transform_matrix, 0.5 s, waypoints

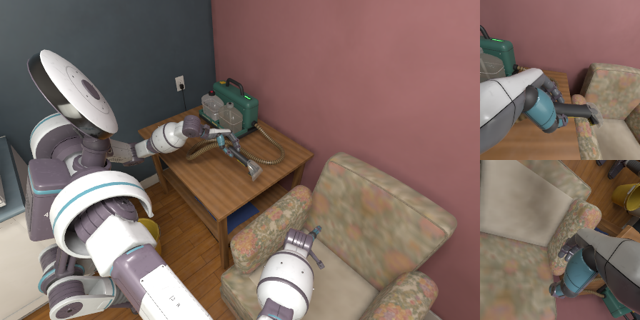R 702 -467 850, 95 10 -31, -32 40 -86, 70, tips 21 13 153, 30 103 154, 6 104 154. L 695 58 952, 18 -64 -75, -96 -27 1, 25, tips 22 -32 153, 30 -79 154, 6 -75 154. Base. Camera 119 -726 1797, 45 57 -68, 79 -62 0
right matrix: -0.041 -0.321 0.946 0.702 -0.911 0.401 0.097 -0.467 -0.411 -0.858 -0.309 0.850; gripper: 0.070; thumb: 0.021 0.013 0.153; index: 0.030 0.103 0.154; middle: 0.006 0.104 0.154
left matrix: 0.210 -0.962 0.175 0.695 -0.718 -0.273 -0.640 0.058 0.664 0.008 -0.748 0.952; gripper: 0.025; thumb: 0.022 -0.032 0.153; index: 0.030 -0.079 0.154; middle: 0.006 -0.075 0.154
base: 0.000 0.000 0.000

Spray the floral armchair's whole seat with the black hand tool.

right matrix: -0.040 -0.321 0.946 0.702 -0.911 0.401 0.098 -0.467 -0.411 -0.858 -0.309 0.850
left matrix: 0.210 -0.962 0.175 0.695 -0.718 -0.273 -0.640 0.058 0.664 0.009 -0.748 0.952; gripper: 0.010; thumb: 0.028 -0.066 0.141; index: 0.030 -0.057 0.146; middle: 0.006 -0.066 0.149
base: 0.001 -0.003 -0.006
